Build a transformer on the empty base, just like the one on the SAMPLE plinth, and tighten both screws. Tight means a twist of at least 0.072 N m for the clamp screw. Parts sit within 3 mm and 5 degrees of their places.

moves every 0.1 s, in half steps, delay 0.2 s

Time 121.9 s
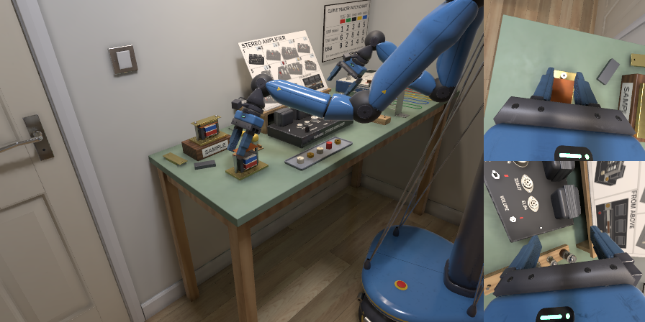C528 R597597594449583524448448567094e686594552 L485613482456582464437500577040e585579476

L500516500
L500514500
L500512500
L502508499
hold
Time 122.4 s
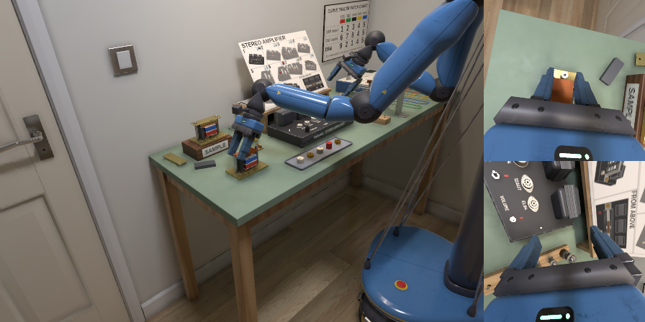C528 R597597594449583524448448567094e686594552 L485618482456582463436500577040e585579476

L500500500
hold
hold
L500500500500500500515
hold
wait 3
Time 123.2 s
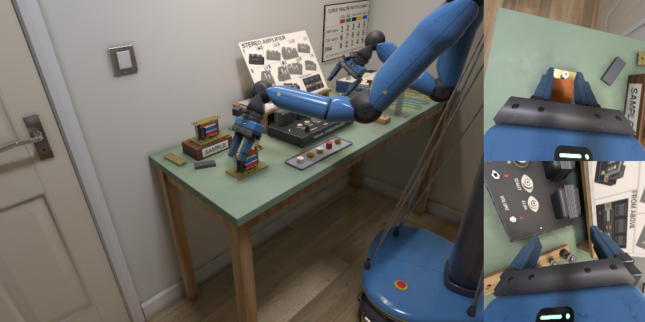C528 R597597594449583524448448567094e686594552 L485618482456582463436500577040e585579476

hold
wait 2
R502494517496512502500 L500488500
R504488541491524505500 L503476501503500501500
R507480567486538508500 L510462501509502504500
R507474585483550511500 L519456501519502510500
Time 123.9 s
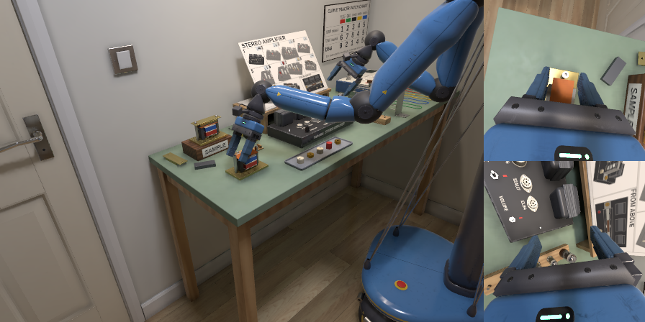C528 R597597596449582525450448570094e686594552 L485617482456582463436500577055e585579476

R508472587483550511500 L531468503533504514500
R509474579485546510500 L541484505541504517500
R507478564490538510500 L543490504541504512500
R507482551491530509500 L540490503538504507500
R504488537494522506500 L534492504531502503500
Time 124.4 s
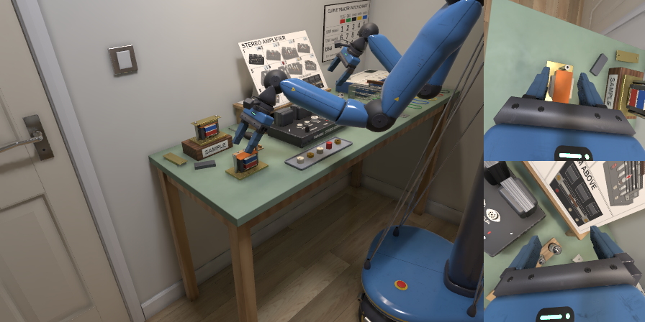C528 R599590619454582534493459591094e674592562 L493609484446583487440472575055e599587468

R503492526497516504500 L529496503526502502500
R500496513498508501500 L520496503520502498500
L514498501513500500500
L507498501
L504500498502500499500
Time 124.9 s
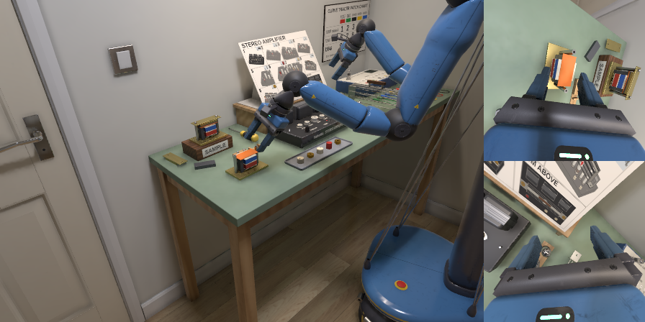C528 R600587626456582537509463592094e672591565 L501607484444582509442453567055e606590464

hold
L500500500
hold
hold
B501502501
B502507502
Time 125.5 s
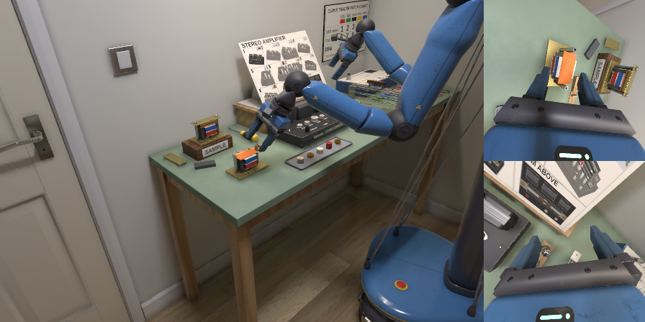C528 R600587626456582537509463592094e672591565 L502607484444582511442451565055e607591464

B504515505
L496502497 B507524508
B509532510
B511539513
B513545515
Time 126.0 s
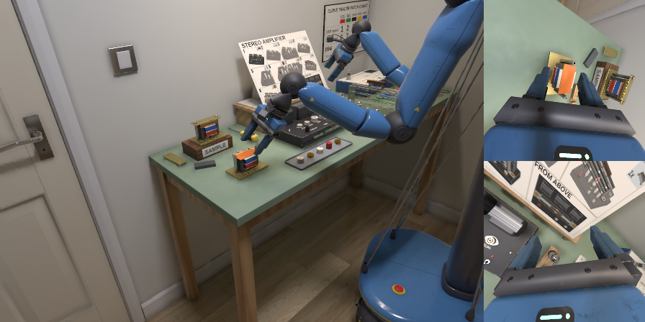C528 R589587618455582536507463593094e662591558 L494606474443582510441451564055e600591455

B515551516
B515555518
B516559520
B517563521
B518565521
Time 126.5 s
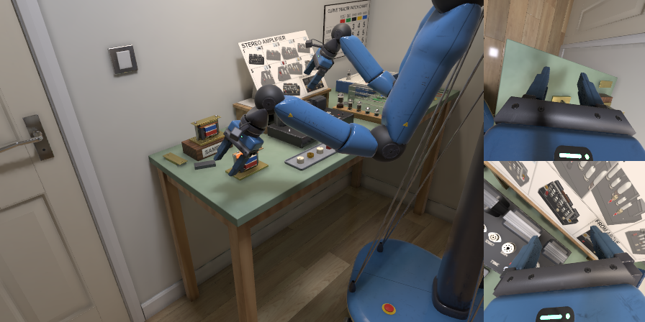C528 R562588594453582533501463593094e642591541 L476607445443582506437451560055e585591435

B518566522
B518566522
B518564521
B517562520
B516559520
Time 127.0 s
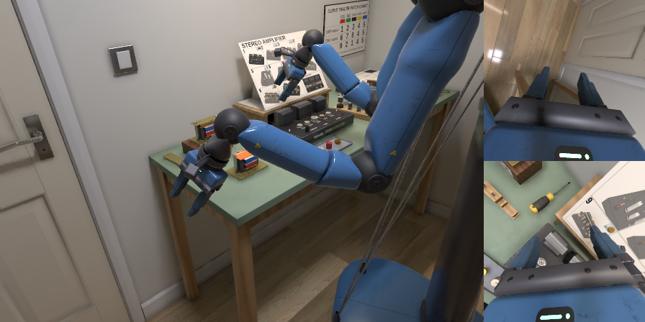C528 R527587557451582529493463593094e611591512 L453607402443582502432451555055e563591402

B516556519
B515550517
B512544514
B510538512
B509531510
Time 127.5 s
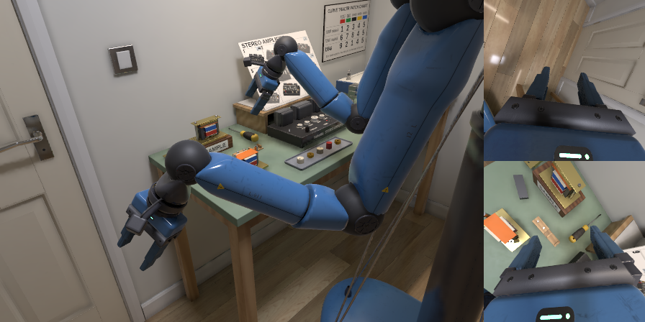C528 R499587524449582526487463592094e585591485 L437607363443582498428451550055e545591371

B507523508
B505515505
B502507503
hold
hold
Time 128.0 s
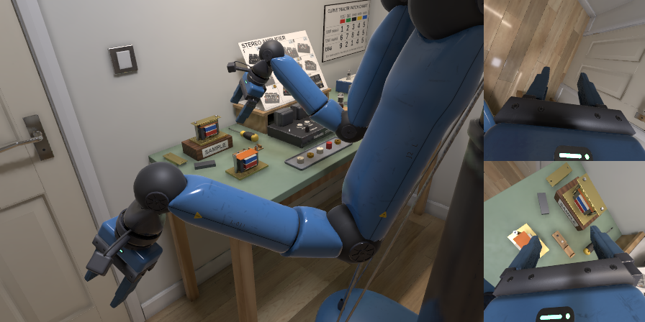C528 R488587509448582524484463591094e574591470 L431607347443582496427451548055e538591355

hold
hold
hold
hold
hold
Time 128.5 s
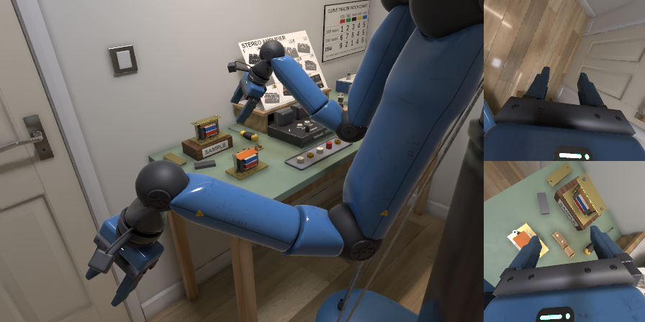C528 R488587510448582524484463591094e574591470 L431607347443582496427451548055e538591355

hold
R487512498495500503492
R469526494491498505474
R449542489485496506500
R432556484478496510464
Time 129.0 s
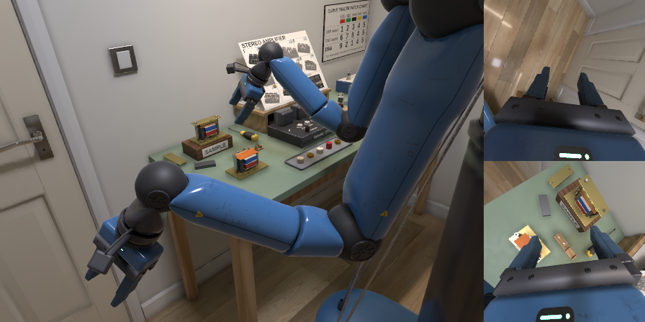C528 R486589509447582522484465592094e573591470 L431607347443582496427451548055e538591355

R425564484474496512500
R422566483473496510485
R424564482473496508500
R430560483473496505500
R442554486480496504500
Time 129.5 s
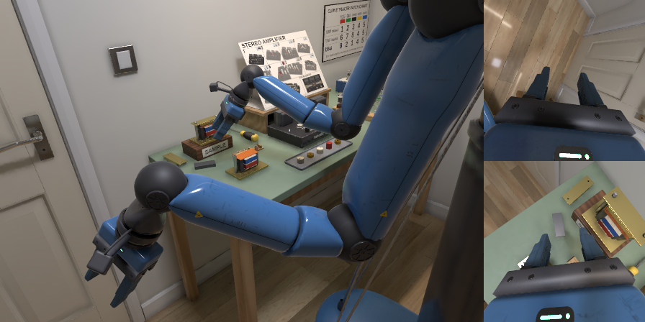C528 R466606505441580502482485597056e569590472 L431607347443582496427451548055e538591355

R456546490484496504500
R474536494490498503500
R490526499
R499520498498500501500
R500514500
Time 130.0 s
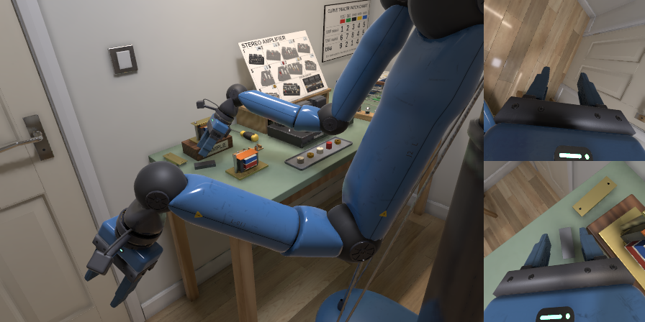C528 R454619502439578488480500598056e562587476 L431607347443582496427451548055e538591355

R500510500
R500508500
hold
hold
hold
